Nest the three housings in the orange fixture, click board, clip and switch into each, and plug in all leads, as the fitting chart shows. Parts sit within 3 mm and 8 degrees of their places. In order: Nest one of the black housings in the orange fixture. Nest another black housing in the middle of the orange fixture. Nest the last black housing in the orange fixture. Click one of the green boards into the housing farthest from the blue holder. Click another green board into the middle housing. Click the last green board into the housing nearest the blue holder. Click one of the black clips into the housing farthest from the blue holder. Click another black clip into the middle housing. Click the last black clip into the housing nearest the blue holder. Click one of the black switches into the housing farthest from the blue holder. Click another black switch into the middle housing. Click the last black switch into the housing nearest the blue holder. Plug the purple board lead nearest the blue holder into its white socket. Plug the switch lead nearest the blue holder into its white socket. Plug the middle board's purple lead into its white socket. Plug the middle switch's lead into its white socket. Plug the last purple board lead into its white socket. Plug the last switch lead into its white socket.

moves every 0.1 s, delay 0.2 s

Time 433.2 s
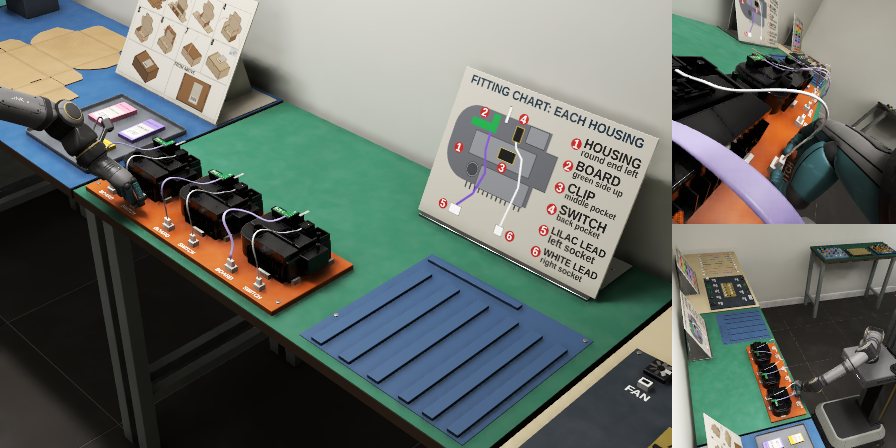C533 R394765678522596517571496430012t515522590i514556591m506536559e317684635

R495496494
R488491488t499497500i499503500
R478484477t499491501i499509500
R470478469t498489501i498514501
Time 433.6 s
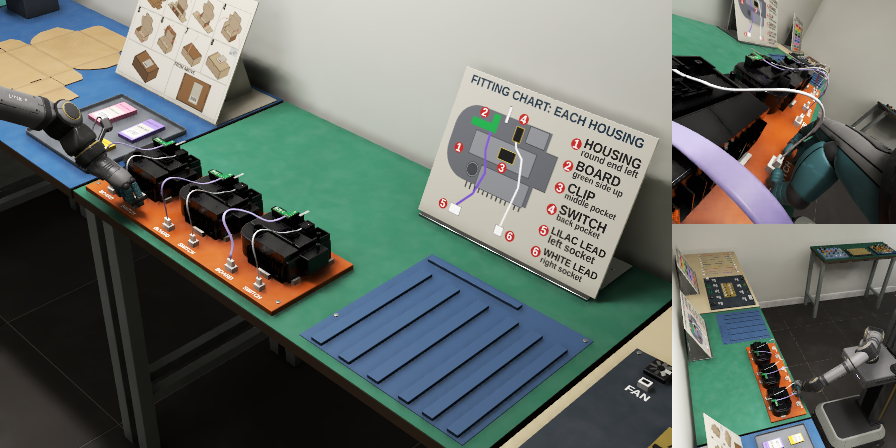C533 R393765677522596517571496430011t515522590i514556591m506536562e316684635

R468468467t499485507i499516508
R470460469t499485511i499517513
R473454473t500482511i500514511
R476454475t502485506i501510504
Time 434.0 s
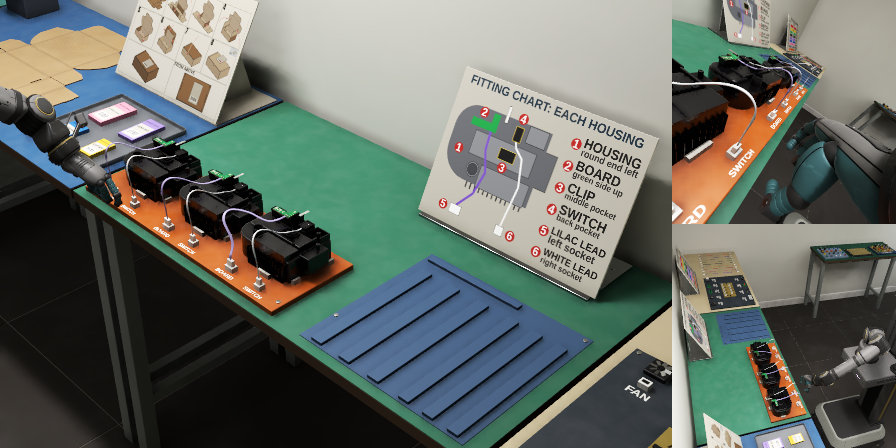C533 R384758668522596517572496430029t513511593i513570594m506536562e306672630

R481461480t501491502i501506500
R487472485t500495500
R493485492
hold
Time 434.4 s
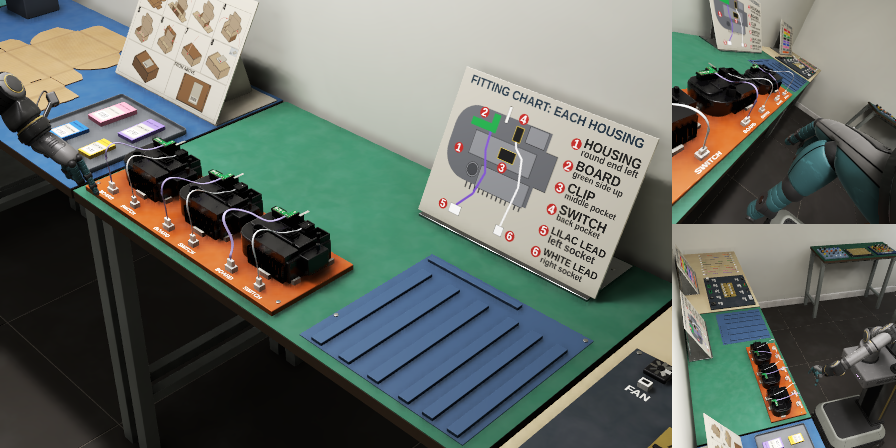C533 R374741658522596518572496430058t514491604i513586605m506536562e299658617

hold
hold
hold
R501499499
hold
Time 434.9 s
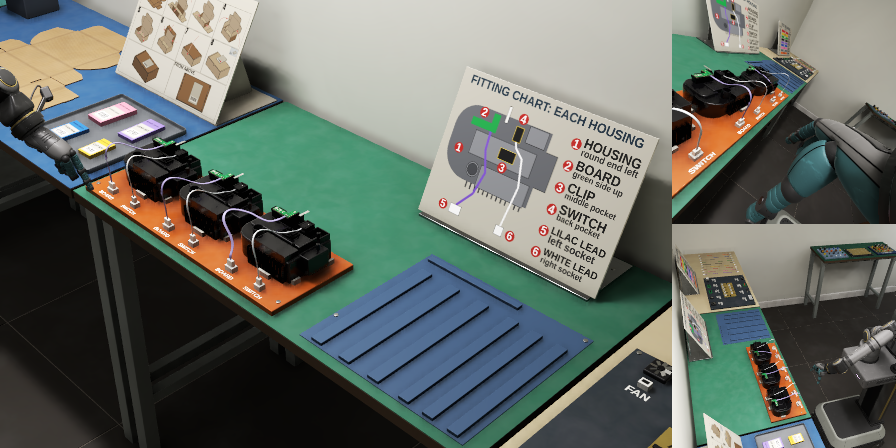C533 R373738657522596517571496430060t513490603i513588604m506536562e298655614

hold
hold
hold
hold
hold
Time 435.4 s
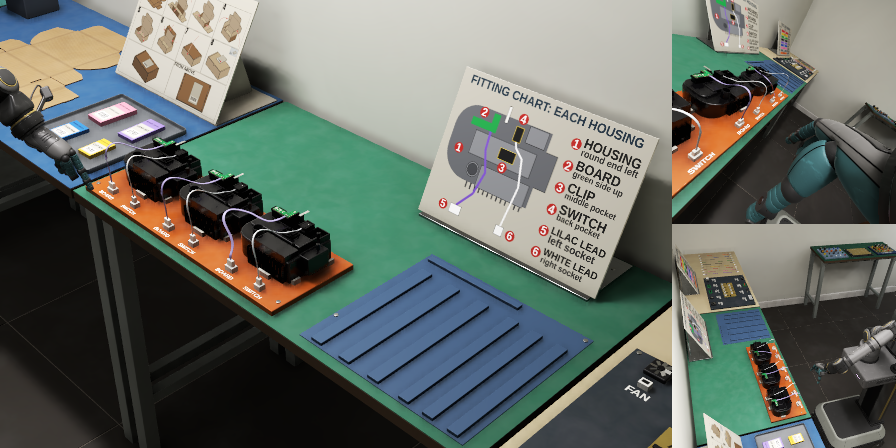C533 R373738657522596517571496430060t513490603i513588604m506536562e298655614

hold
hold
hold
hold
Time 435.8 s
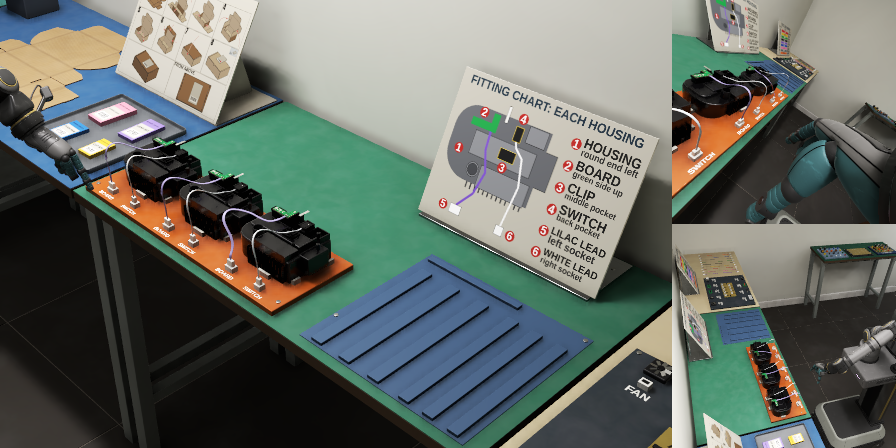C533 R373738657522596517571496430060t513490603i513588604m506536562e298655614

hold
hold
hold
hold
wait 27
done
